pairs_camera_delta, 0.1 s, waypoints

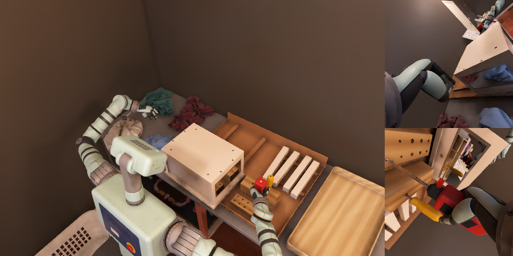R 330 271 1385, 69 -32 65, -71 -44 55, 13, tips 10 20 106, 19 51 100, 4 40 97. L -196 -47 1630, 55 64 54, -83 33 45, 0, tips 18 -37 67, 15 -40 104, 5 -37 62. Base. Camera 1373, -9 -72 -69

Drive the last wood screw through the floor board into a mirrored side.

R: position x=-1 y=-8 z=-7 rotation rx=-0.2 ry=+0.1 rz=+0.2 grip=-13 thumb thumb_x=+2 thumb_y=+22 thumb_z=-4 index index_x=-3 index_y=-22 index_z=-11 middle middle_x=+0 middle_y=-13 middle_z=-10 | L: position x=+0 y=+0 z=+0 rotation rx=+0.5 ry=+0.2 rz=+0.3 thumb thumb_x=+0 thumb_y=+0 thumb_z=+0 index index_x=+0 index_y=+1 index_z=+1 middle middle_x=+0 middle_y=+0 middle_z=+1 | base forward=+0 left=+0 turn_left=+0.0
